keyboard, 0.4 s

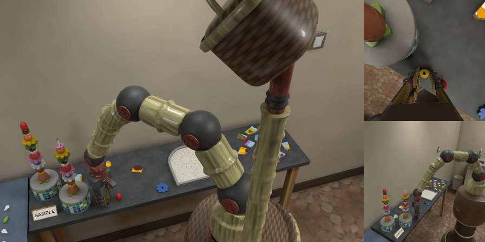R -347 1286 1000, 0 100 1, 59 -1 81, 26. Base. Camera 2047, -1 64 77, 100 1 0

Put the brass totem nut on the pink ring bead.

> d8 r56 s4 e1 x10
